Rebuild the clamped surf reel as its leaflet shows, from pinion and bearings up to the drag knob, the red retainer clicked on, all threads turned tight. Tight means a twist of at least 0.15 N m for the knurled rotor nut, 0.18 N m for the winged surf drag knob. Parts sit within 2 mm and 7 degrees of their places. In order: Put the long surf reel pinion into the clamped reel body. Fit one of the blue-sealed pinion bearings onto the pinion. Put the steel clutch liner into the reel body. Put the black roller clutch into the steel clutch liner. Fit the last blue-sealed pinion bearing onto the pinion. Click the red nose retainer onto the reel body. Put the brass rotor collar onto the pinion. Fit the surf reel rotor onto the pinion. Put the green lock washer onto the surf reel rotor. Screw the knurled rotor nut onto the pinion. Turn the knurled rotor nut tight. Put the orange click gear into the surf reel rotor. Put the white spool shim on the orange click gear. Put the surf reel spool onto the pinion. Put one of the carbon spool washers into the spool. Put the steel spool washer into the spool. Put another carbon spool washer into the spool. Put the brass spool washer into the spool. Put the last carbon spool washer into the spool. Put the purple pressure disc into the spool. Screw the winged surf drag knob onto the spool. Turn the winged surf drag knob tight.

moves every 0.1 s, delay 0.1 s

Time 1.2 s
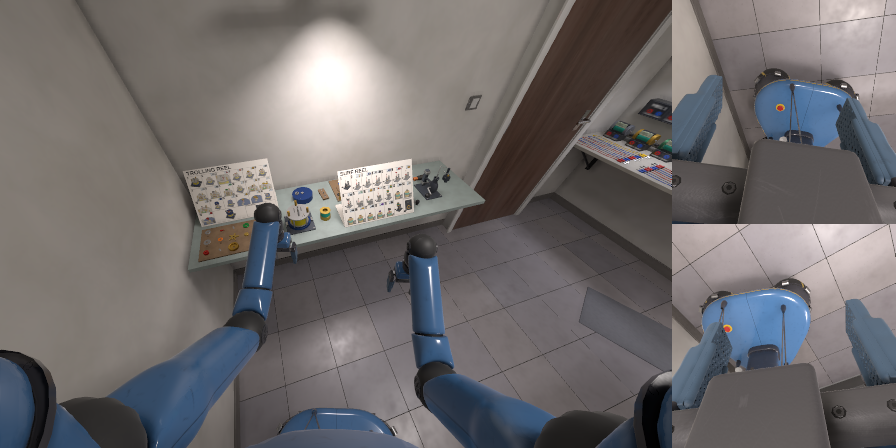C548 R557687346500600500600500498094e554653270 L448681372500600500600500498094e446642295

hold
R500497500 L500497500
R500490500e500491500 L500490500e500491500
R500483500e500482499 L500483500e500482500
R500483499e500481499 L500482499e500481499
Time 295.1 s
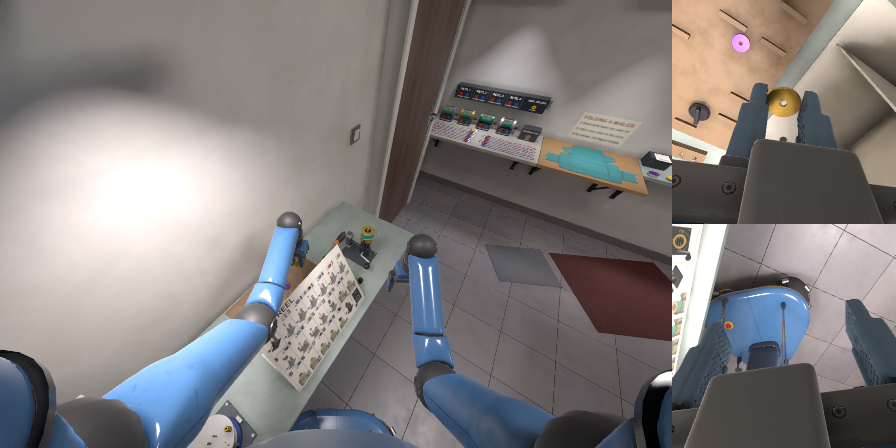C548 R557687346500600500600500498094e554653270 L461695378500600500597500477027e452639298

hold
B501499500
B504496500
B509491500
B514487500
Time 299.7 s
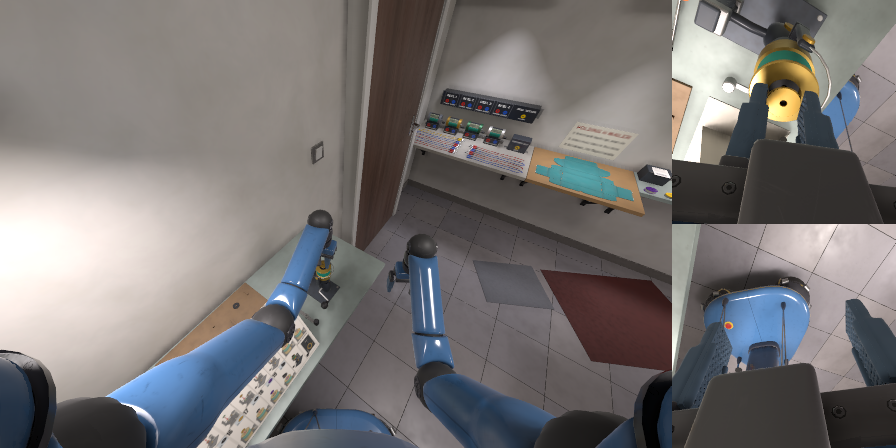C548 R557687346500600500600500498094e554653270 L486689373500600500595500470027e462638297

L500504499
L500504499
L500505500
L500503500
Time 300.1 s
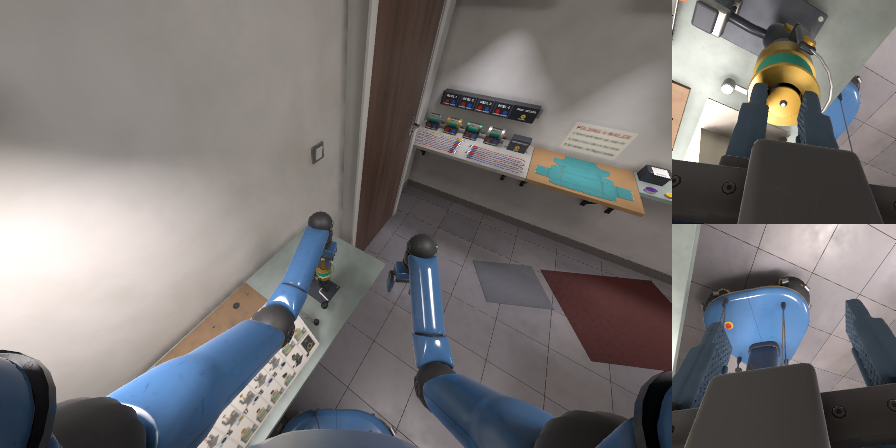C548 R557687346500600500600500498094e554653270 L487691373500600500595500470027e462638297

hold
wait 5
L500500499500500500510
L500499499500500500507
hold
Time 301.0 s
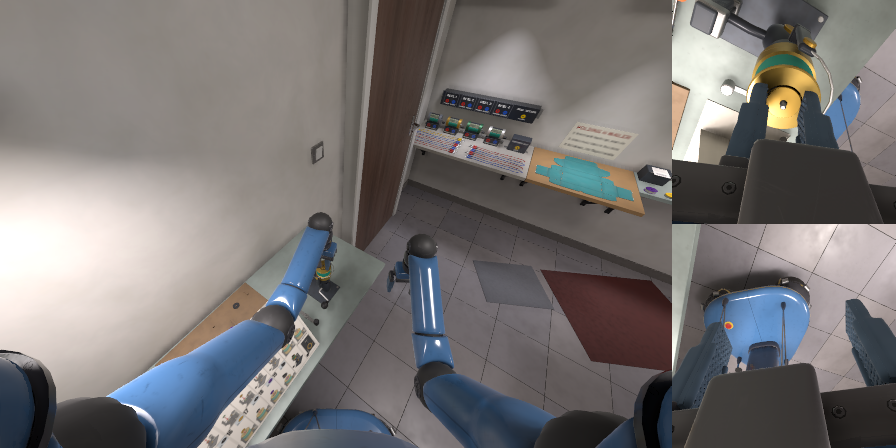C548 R557687346500600500600500498094e554653270 L487691372500600500595500470027e462638297

hold
hold
hold
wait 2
L499495500500500500503
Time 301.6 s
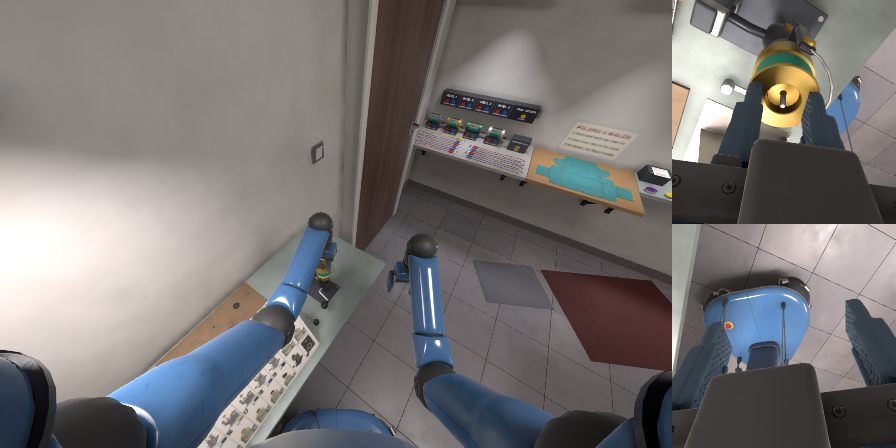C548 R557687346500600500600500498094e554653270 L487691372500600500595500470034e462638297

L498489500
L492486500
L484486500500499500500
L469493500500496500500
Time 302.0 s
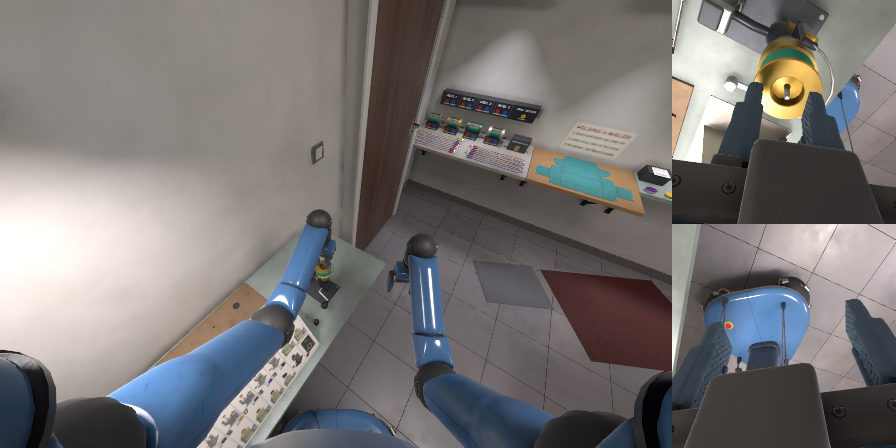C548 R557687346500600500600500498094e554653270 L485687373500600500595500470034e462638297

L455501500500493500500
L446510500500490500500
L441517501500487500500
L441523501500486500500
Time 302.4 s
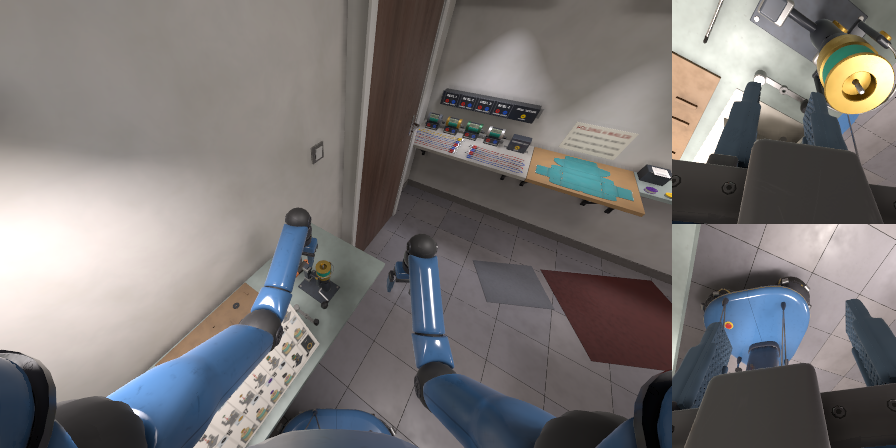C548 R557687346500600500600500498094e554653270 L467687373500600500598500480037e454641295

L442526501500486500500
L443528499500486500500
L444528496501486500500
L445528492501486501500
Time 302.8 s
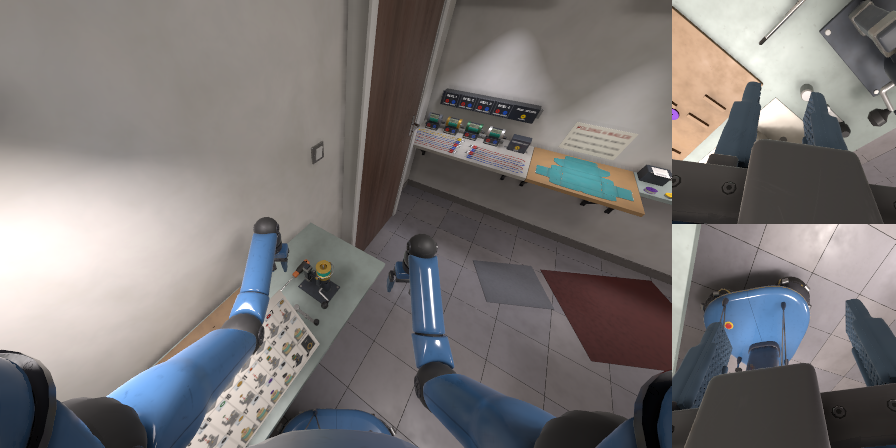C548 R557687346500600500600500498094e554653270 L441699373501600500600499501037e443642293

L446529487500486501500
L447529482500486500500
L449529478501486500500
L452530475500487501500
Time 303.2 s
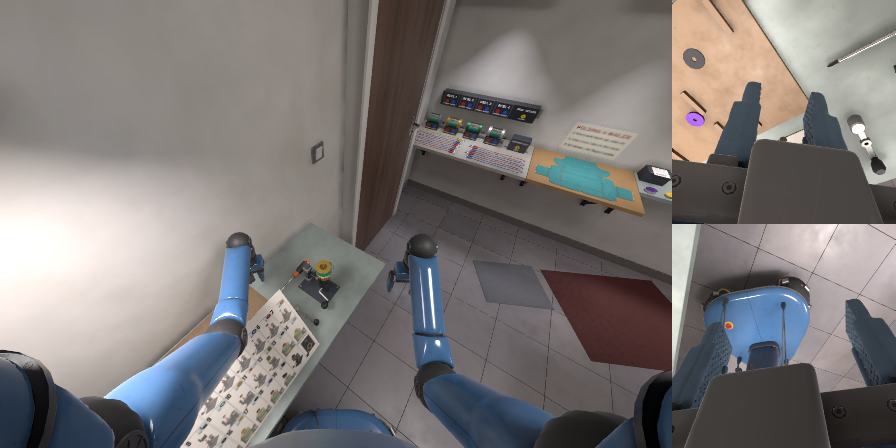C548 R557687346500600500600500498094e554653270 L416712368501600500597499523037e434644290

L457531474500489501500
L466529479500492501500
L475527485500496500500
L485520492
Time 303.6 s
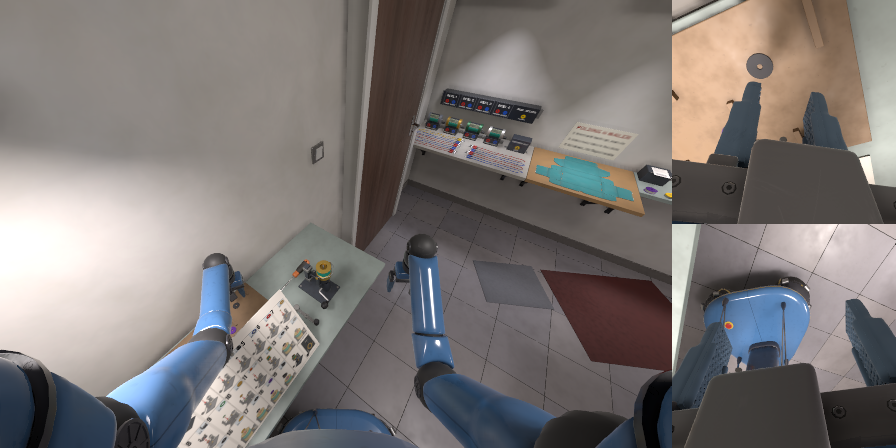C548 R557687346500600500600500498094e554653270 L397726357500600500592500539037e427645286

L494513497
L499506499500500501500
hold
hold
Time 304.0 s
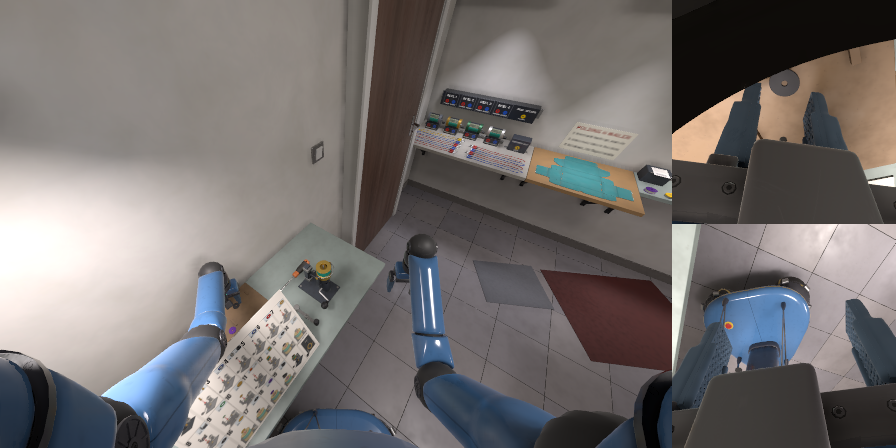C548 R557687346500600500600500498094e554653270 L393732355500600500592500540037e424643287

hold
L500504500
L500509500
L500514500
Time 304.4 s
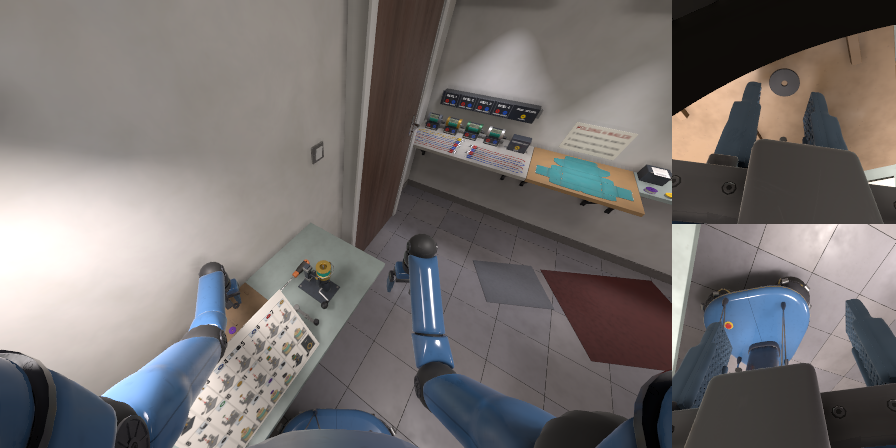C548 R557687346500600500600500498094e554653270 L393733355500600500592500540037e424643288

L500516500
L500513500
L500507500
hold
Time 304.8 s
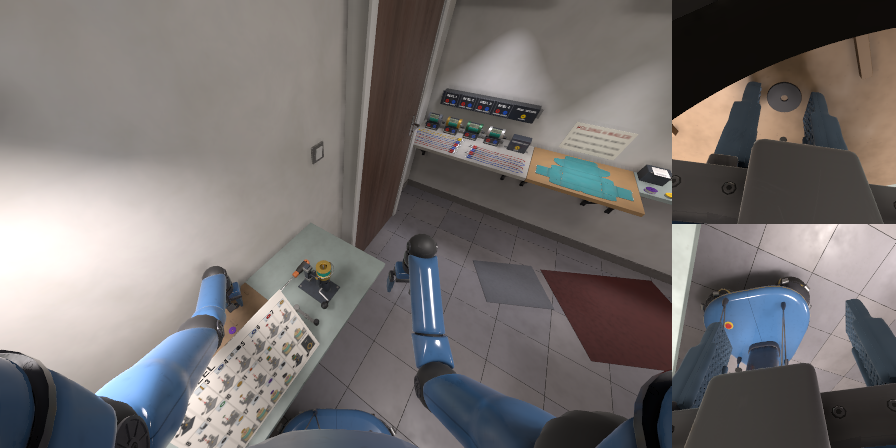C548 R557687346500600500600500498094e554653270 L393739355500600500592500540037e422639292

L500501500
hold
hold
L500501500500500500484
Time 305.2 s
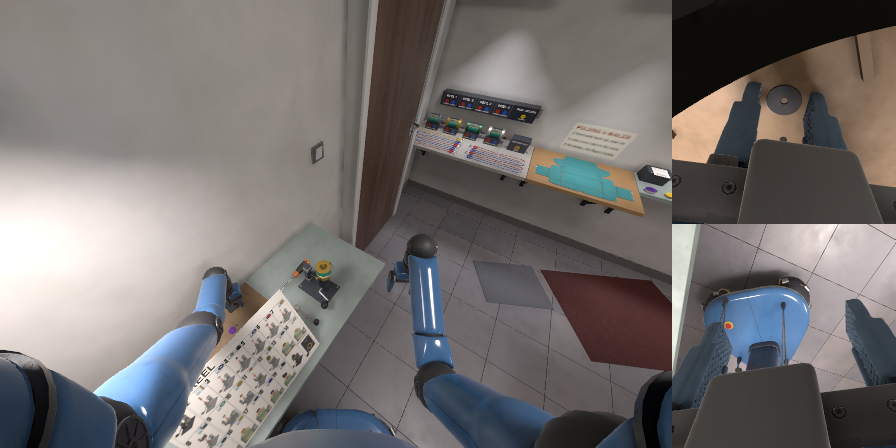C548 R557687346500600500600500498094e554653270 L393740355500600500592500540037e421639294

hold
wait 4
L500501499500500500494
hold
hold
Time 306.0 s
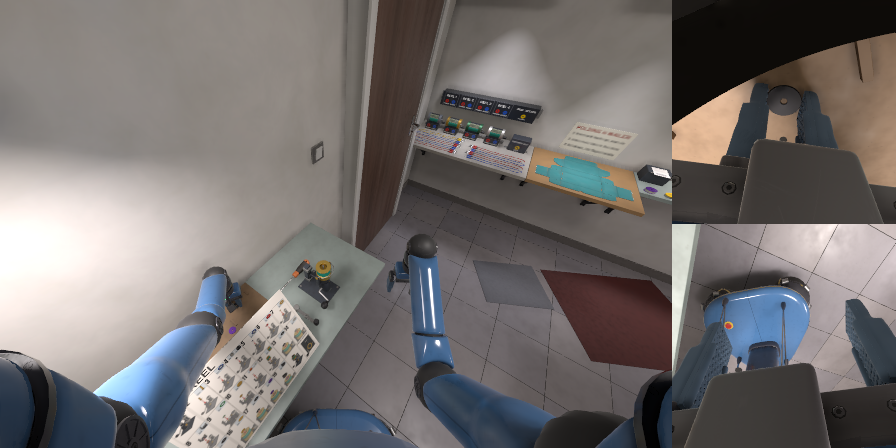C548 R557687346500600500600500498094e554653270 L393740355500600500592500540026e421639293

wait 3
L500496499
L501489500
L504477503
L511467505500501500500
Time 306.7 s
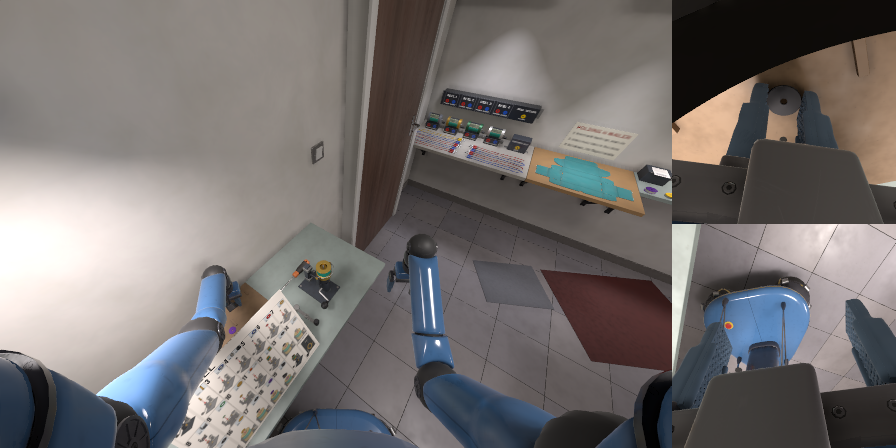C548 R557687346500600500600500498094e554653270 L394737355500600500592500540026e423641291

L523462512500505500500
L535462520500509500500
L543464525500513500500
L548467526499515500500
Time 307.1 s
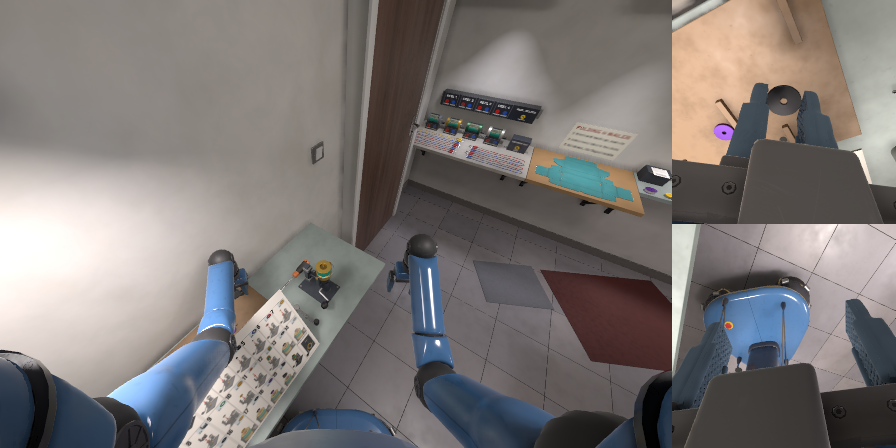C548 R557687346500600500600500498094e554653271 L405720362499600501595500531026e429645287

L550469524500515499500
L551469520500514499500
L553470513500514500500
L555470509500515500500
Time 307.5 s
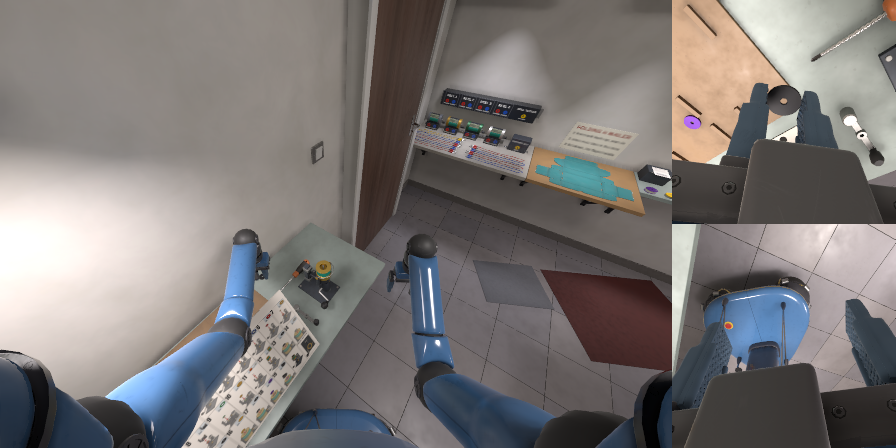C548 R557687346500600500600500498094e554653270 L428706371500600501600500509026e437643291

L555471504500515499500
L556471502500515499500
L557473500500515500500
L557475499499514500500
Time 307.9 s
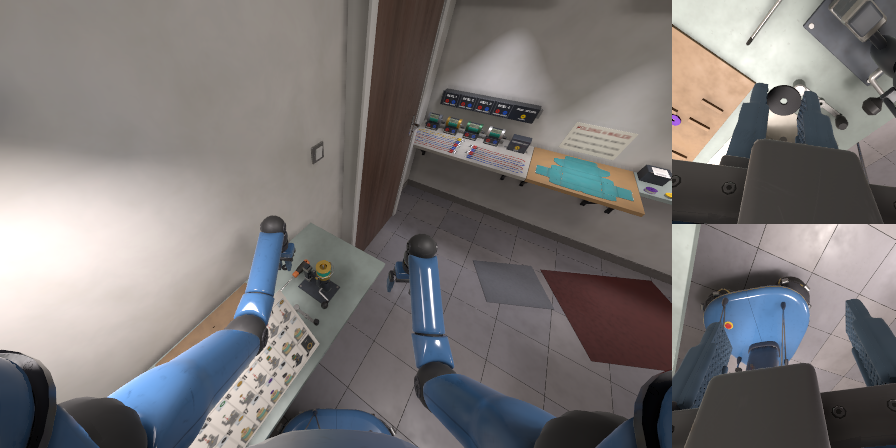C548 R557687346500600500600500498094e554653270 L453693373500600501599500485026e447643293

L557481498499511500500
L556488498500508499500
L547496498500504499500
L536502498
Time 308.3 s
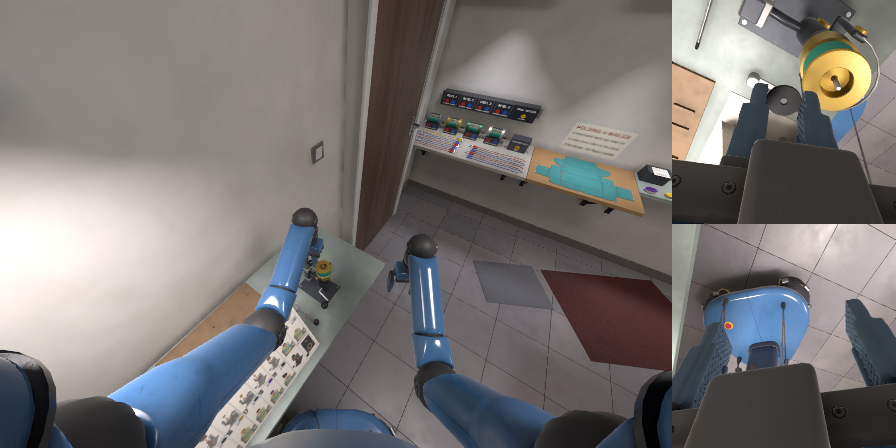C548 R557687346500600500600500498094e554653270 L478686372500600500595500470026e457640295

L522505499
L511506499
L504504499
L500501500500501500500
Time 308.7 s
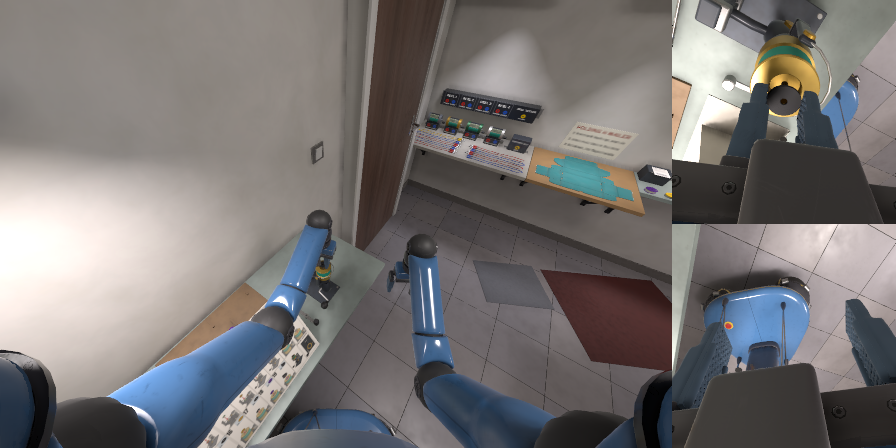C548 R557687346500600500600500498094e554653270 L486688372500600500595500470026e462638296

hold
hold
hold
L500501500
L500502501
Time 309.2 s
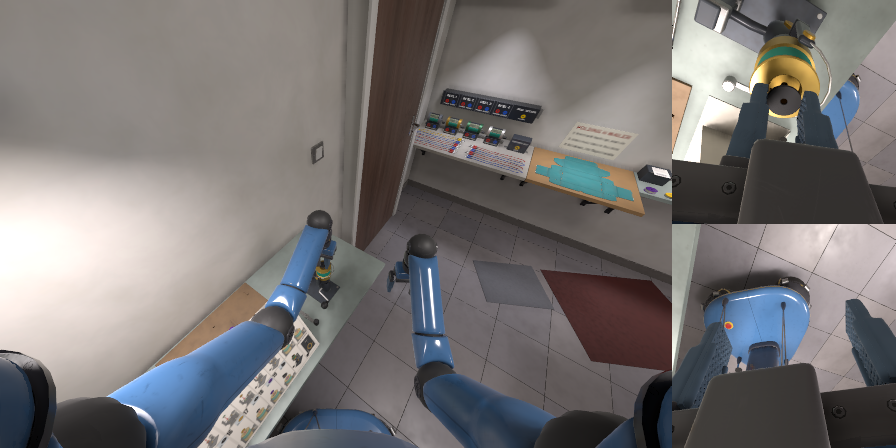C548 R557687346500600500600500498094e554653270 L486688372500600500595500469026e462638296

L500503501
L500503500
L500503499
L500503499
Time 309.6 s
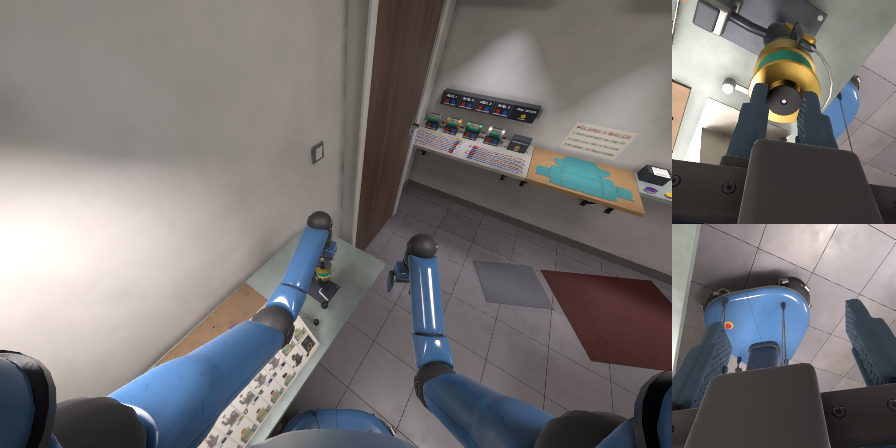C548 R557687346500600500600500498094e554653270 L486690372500600500595500469026e462638296

L500504500
L500504500
hold
hold
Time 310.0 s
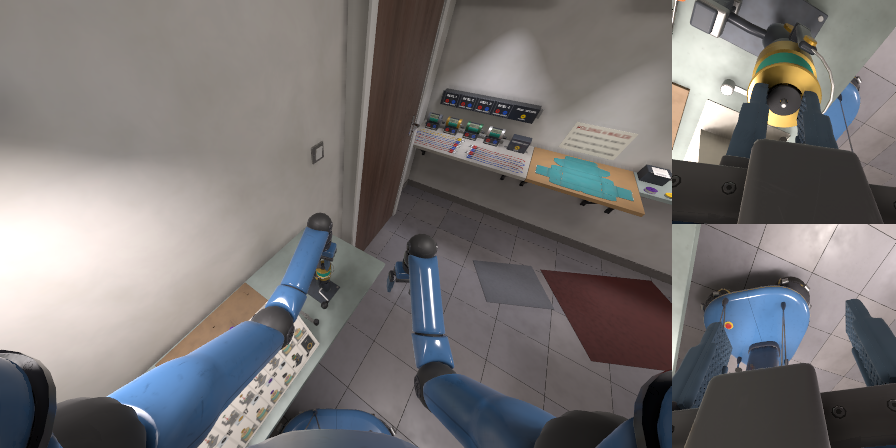C548 R557687346500600500600500498094e554653270 L486691372500600500595500469026e462638296

hold
L500499500500500500510
L500500500500500500508
hold
hold
L500499499
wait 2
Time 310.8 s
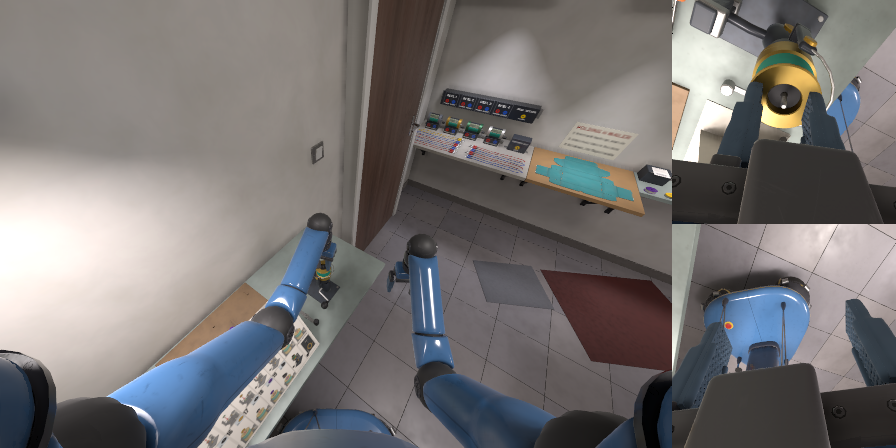C548 R557687346500600500600500498094e554653270 L486691372500600500595500469034e462638296

L500500500
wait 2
L500494500
L499488499
L492485497
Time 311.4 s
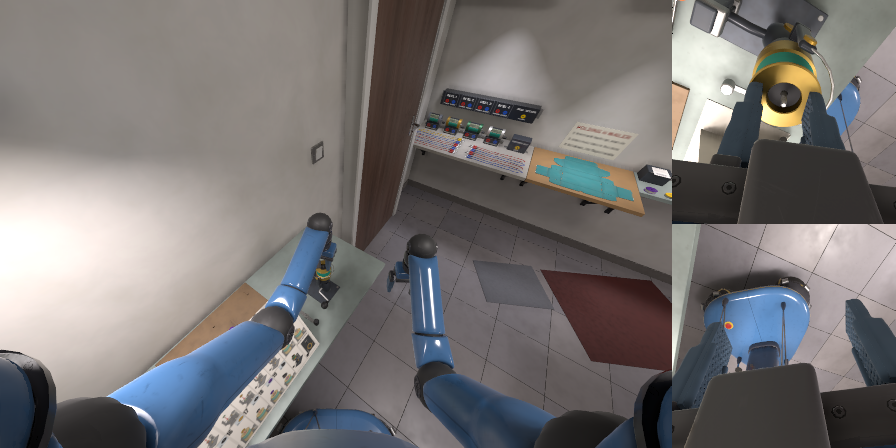C548 R557687346500600500600500498094e554653270 L486691372500600500595500469034e462638296

L482487495
L467493491500502500500
L454500488500504500500
L445508485500505500500
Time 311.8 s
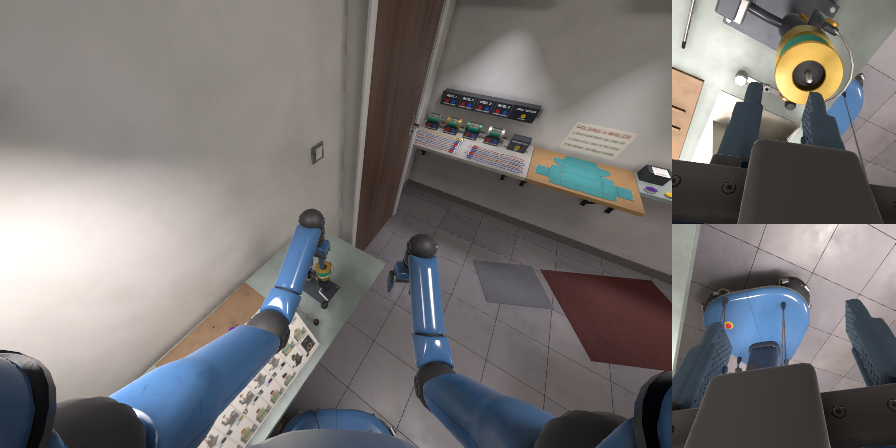C548 R557687346500600500600500498094e554653270 L478685370500600500595500468034e458641294

L440513483500506500500
L439517483500507500500
L440519483500508501500
L440519483500507501500
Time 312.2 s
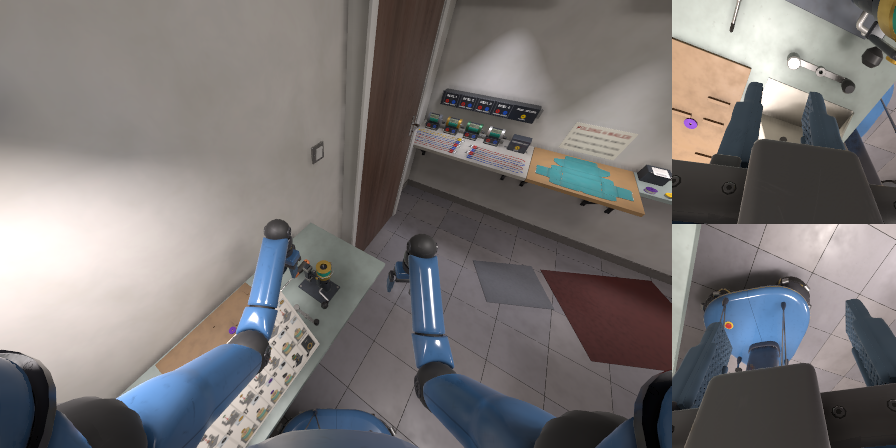C548 R557687346500600500600500498094e554653270 L452691363501600501591499460034e447648284

L440519483500507501500
L440519483500507501500
L440519483500507501500
L441518484500507500500
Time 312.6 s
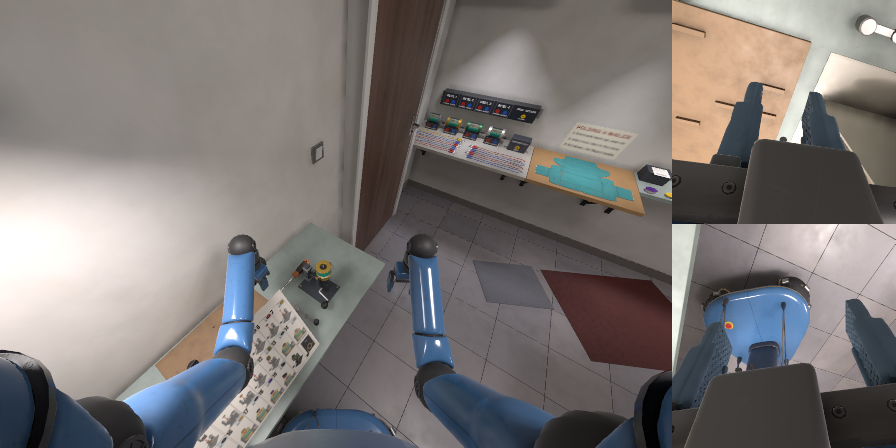C548 R557687346500600500600500498094e554653270 L425700355500600501586500449034e439651277

L443518484500506500500
L451515486500504501500
L461512489500503501500
L473508493
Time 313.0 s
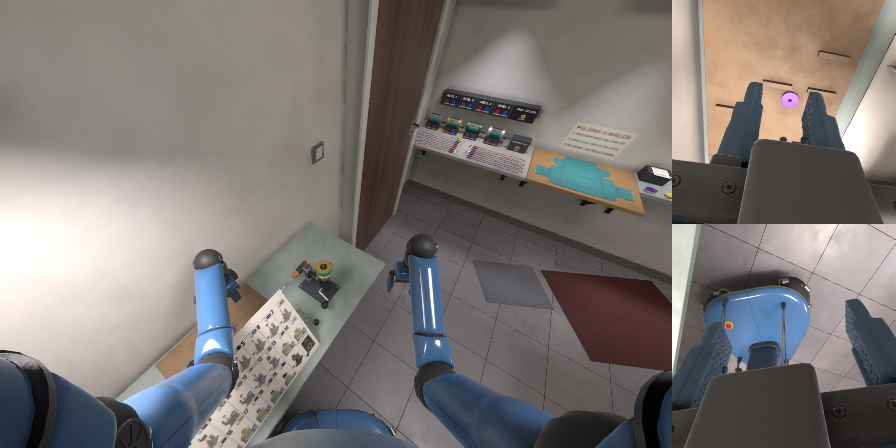C548 R557687346500600500600500498094e554653270 L401707348501600501581500442034e431651274

L484504496
L493501498
hold
hold
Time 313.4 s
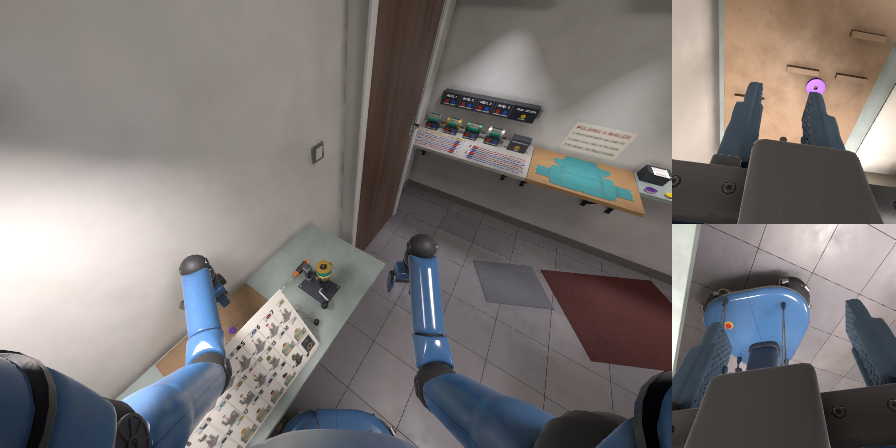C548 R557687346500600500600500498094e554653270 L392710346501600501581500441034e428651275

hold
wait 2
L501500501
hold
L500500500
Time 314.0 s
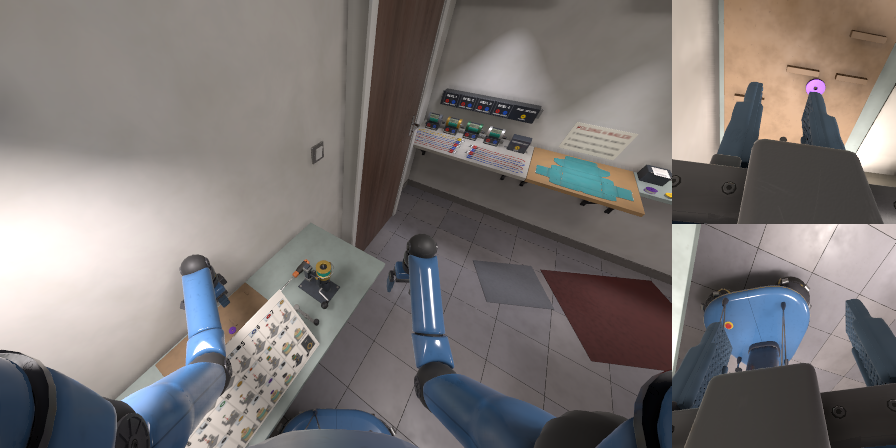C548 R557687346500600500600500498094e554653270 L393710346500600501581500441034e428651275

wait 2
B499497500
B498488500
B496476501
B494464501
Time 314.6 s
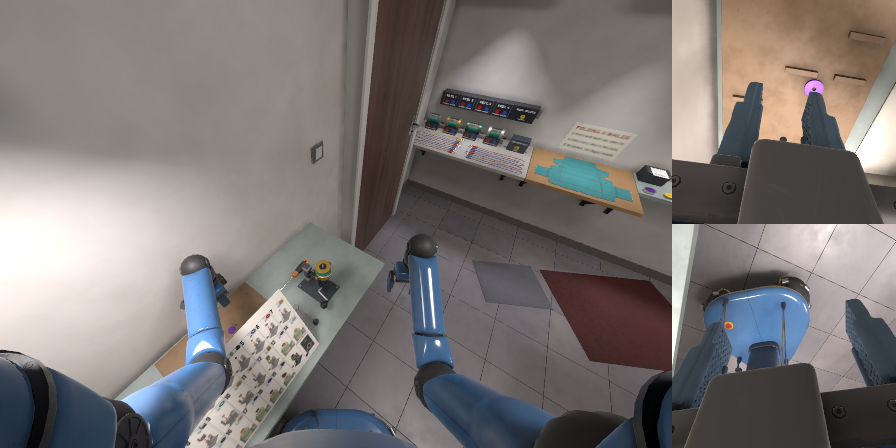C548 R558686346500600500600500498094e556653270 L393711346501600501581500441034e430651274

B493456501
B493453501
B493455501
B494461501
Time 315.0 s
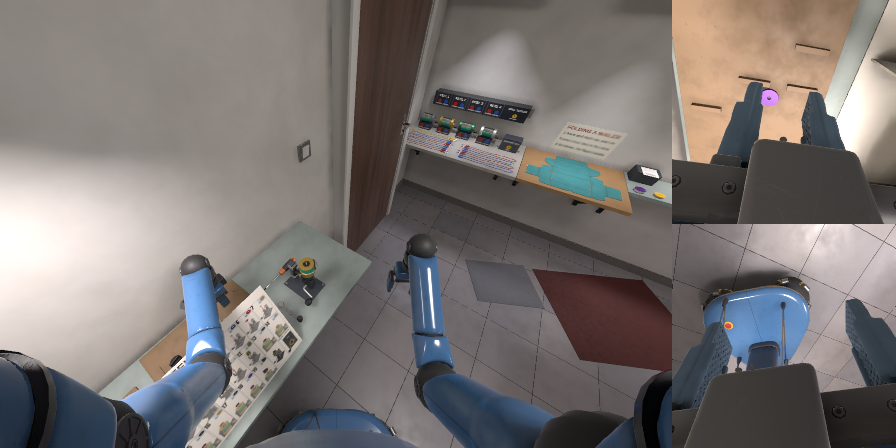C548 R557687346500600500600500498094e553653270 L392710347500600501581500441034e428651275

B496472501
B497484501
hold
hold
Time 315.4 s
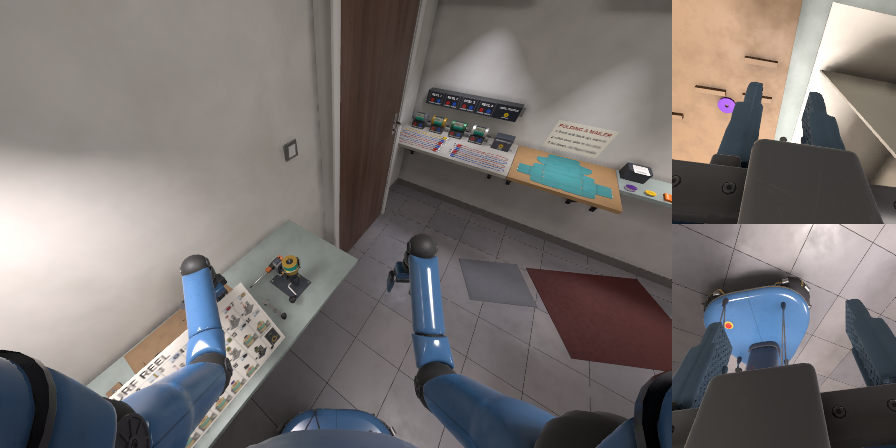C548 R557687346499600500600501498094e552653270 L391710347500600501581501441034e426651275

hold
hold
hold
hold
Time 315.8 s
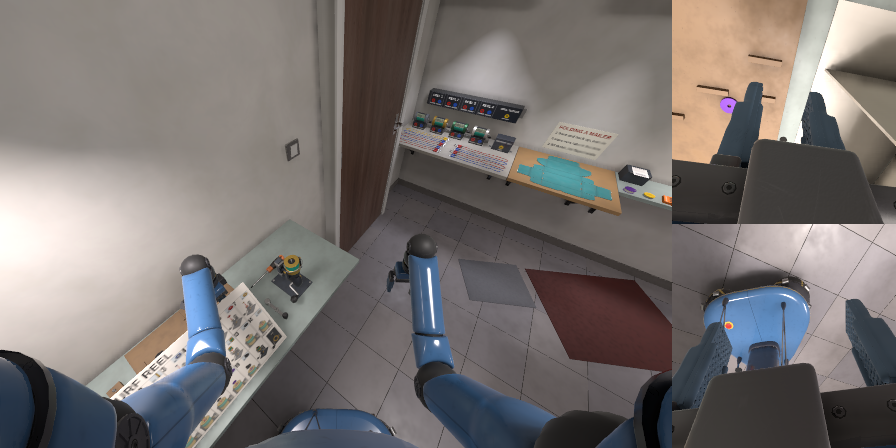C548 R558686346500600500600500498094e555653270 L393710346501600501581500441034e430651275

hold
hold
hold
L494504498
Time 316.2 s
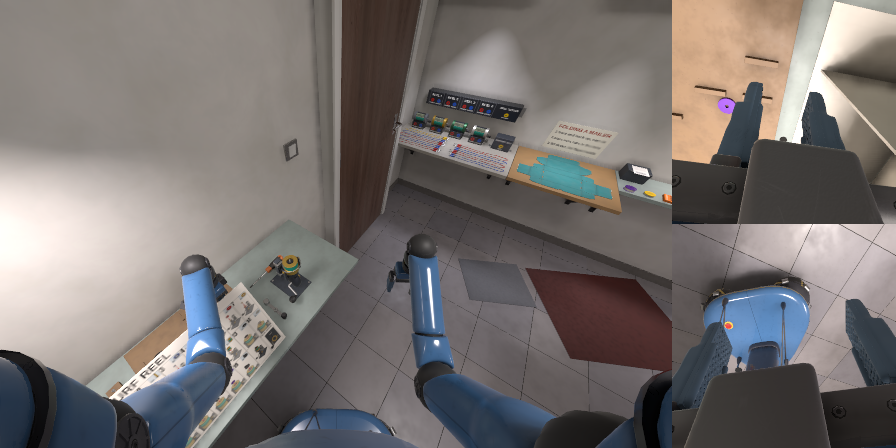C548 R557687346500600500600500498094e553653270 L392710347500600501581500441034e428651275

L490508496
L482514494
L473521491
L463529487
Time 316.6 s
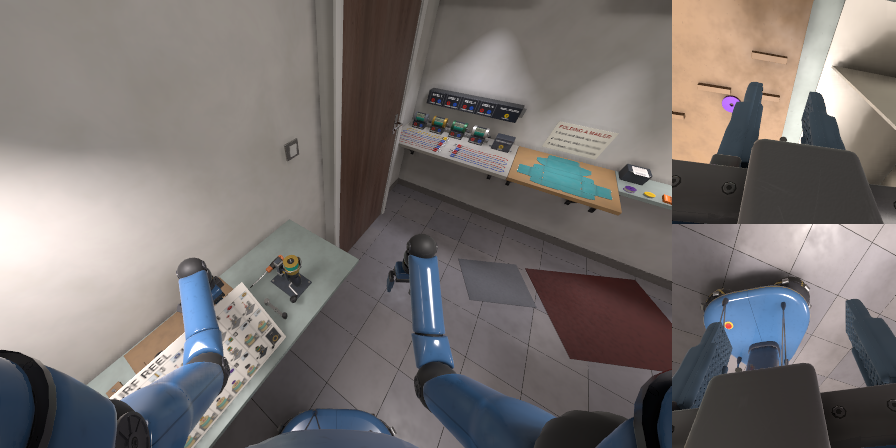C548 R557687346500600500600500498094e554653270 L388714345500600501581500441034e427650275

L458533486
L461531487
L468524489
L478516492
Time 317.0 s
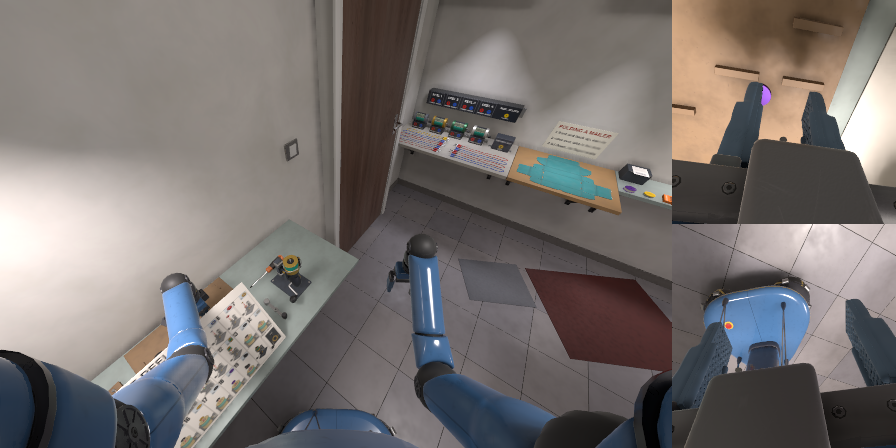C548 R557687346500600500600500498094e554653270 L371727339501600500581500441034e417646278

L487509495
L495503498
hold
L500500500
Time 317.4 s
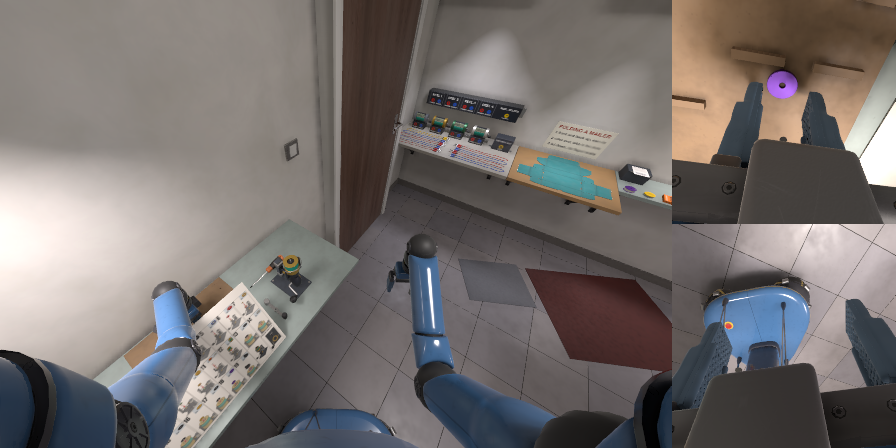C548 R557687346500600500600500498094e554653270 L364733337501600501581500441034e412643280

hold
hold
L500503501
L500508501
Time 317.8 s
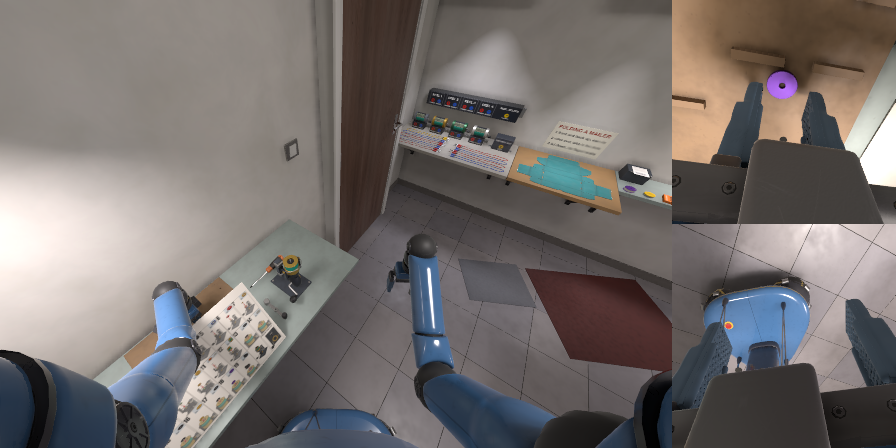C548 R557687346500600500600500498094e554653270 L364733337500600501581500441034e412643280

L499512501
L499515500
L500512500
L500507500
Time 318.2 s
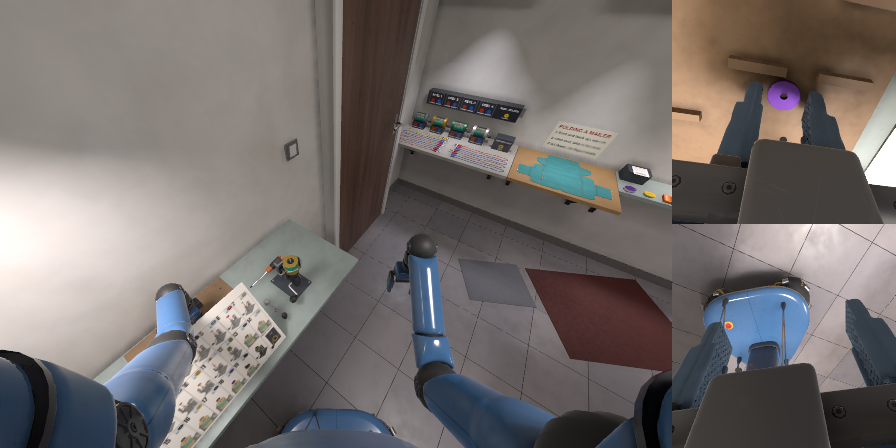C548 R557687346500600500600500498094e554653270 L364738337500600501581500441034e409640284

L500503500
hold
hold
hold
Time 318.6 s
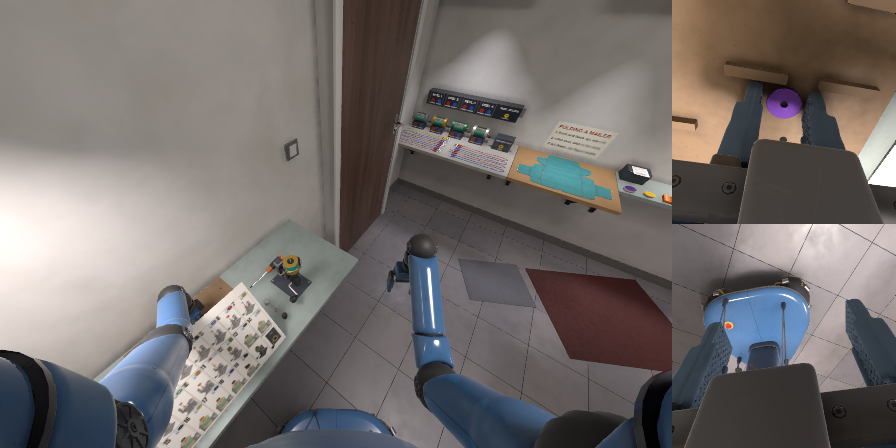C548 R557687346500600500600500498094e554653270 L364740337500600501581500441034e407638286

hold
L500500501
hold
hold
hold
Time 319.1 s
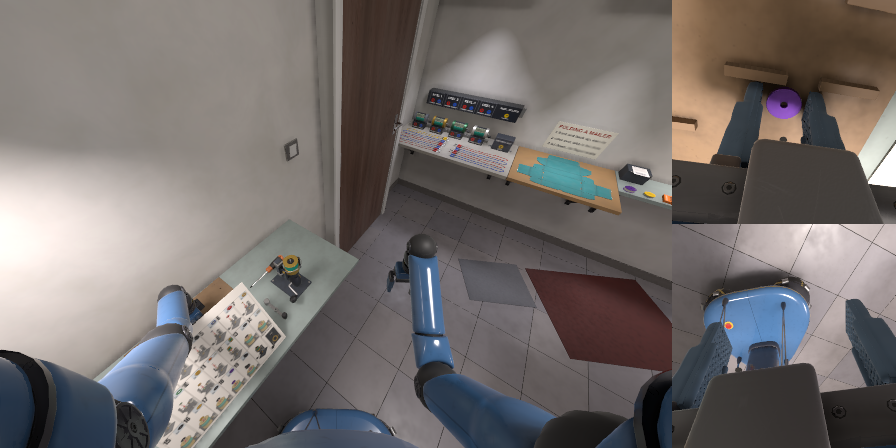C548 R557687346500600500600500498094e554653270 L364740337500600501581500441034e407637286

L500500500500500500486
hold
hold
hold
hold
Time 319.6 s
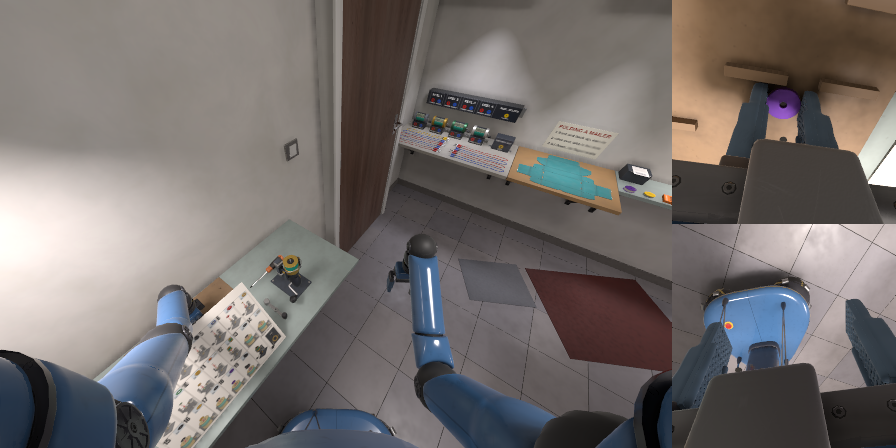C548 R557687346500600500600500498094e554653270 L364740337500600500581500441026e407637286

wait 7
L500495500
L501487501
L504476505
L511467510500499500500
